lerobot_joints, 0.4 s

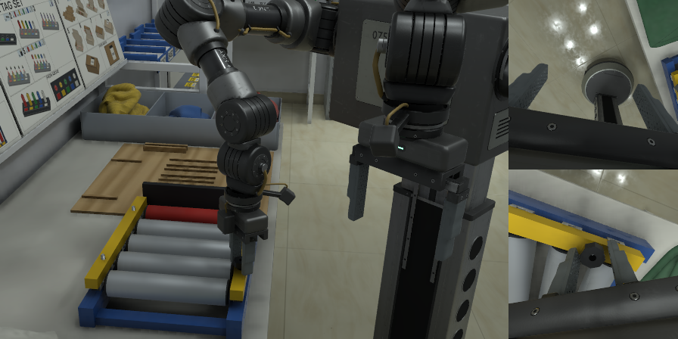R joints 102 5 -130 105 -50 2 -159, 463 -89 101, 0 0 -100, 25 97 0, 37. L joints 130 27 -129 90 -72 35 147, 564 287 371, 0 0 -100, 0 -100 0, 110. Torso joints 793. Base. Camera 1097 598 691, -64 -66 -39, -73 68 3
{"right_j1.pos": 101.7, "right_j2.pos": 5.0, "right_j3.pos": -130.1, "right_j4.pos": 105.2, "right_j5.pos": -49.5, "right_j6.pos": 2.0, "right_j7.pos": -158.6, "right_grip.pos": 33, "left_j1.pos": 129.6, "left_j2.pos": 27.1, "left_j3.pos": -128.6, "left_j4.pos": 90.1, "left_j5.pos": -72.0, "left_j6.pos": 34.5, "left_j7.pos": 146.6, "left_grip.pos": 100, "t1.pos": 793.3, "forward.pos": 0.0, "left.pos": 0.0, "turn_left.pos": 0.0}

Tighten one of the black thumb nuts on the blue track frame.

{"right_j1.pos": 101.5, "right_j2.pos": 5.2, "right_j3.pos": -129.7, "right_j4.pos": 105.3, "right_j5.pos": -50.0, "right_j6.pos": 1.8, "right_j7.pos": -155.6, "right_grip.pos": 0, "left_j1.pos": 129.6, "left_j2.pos": 27.1, "left_j3.pos": -128.6, "left_j4.pos": 90.1, "left_j5.pos": -72.0, "left_j6.pos": 34.5, "left_j7.pos": 146.6, "left_grip.pos": 100, "t1.pos": 793.3, "forward.pos": 0.0, "left.pos": -0.2, "turn_left.pos": 0.0}
